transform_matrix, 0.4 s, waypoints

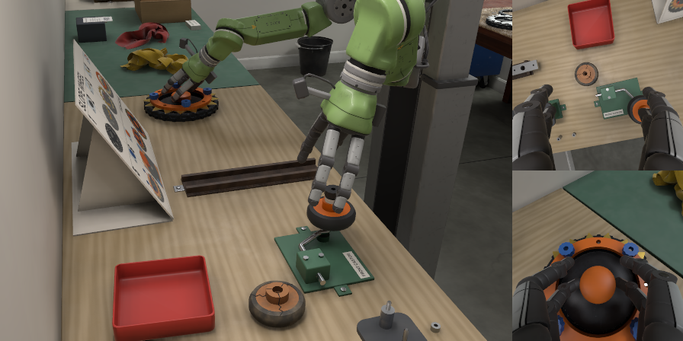R 480 -320 873, 51 -46 -73, -68 -74 0, 66, tips 18 -42 146, 18 41 146, -18 32 146, -18 -33 146. L 399 527 1030, 32 -1 -95, -26 -96 -8, 126, tips 18 74 147, 18 -74 147, -18 -74 147, -18 74 147. Base. Camera 706 1192 1438, -26 -84 -48, -96 29 1
right matrix: 0.535 -0.676 0.507 0.480 -0.493 -0.737 -0.463 -0.320 0.686 -0.002 -0.727 0.873; gripper: 0.066; thumb: 0.018 -0.042 0.146; index: 0.018 0.041 0.146; middle: -0.018 0.032 0.146; ring: -0.018 -0.033 0.146
left matrix: 0.911 -0.257 0.322 0.399 -0.269 -0.963 -0.007 0.527 0.312 -0.080 -0.947 1.030; gripper: 0.126; thumb: 0.018 0.074 0.147; index: 0.018 -0.074 0.147; middle: -0.018 -0.074 0.147; ring: -0.018 0.074 0.147
base: 0.000 0.000 0.000

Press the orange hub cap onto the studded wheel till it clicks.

right matrix: 0.536 -0.676 0.505 0.479 -0.493 -0.737 -0.463 -0.319 0.685 -0.001 -0.728 0.874; gripper: 0.068; index: 0.018 0.042 0.146; middle: -0.018 0.037 0.146; ring: -0.018 -0.036 0.146
left matrix: 0.911 -0.256 0.323 0.399 -0.269 -0.963 -0.007 0.527 0.313 -0.080 -0.947 1.030
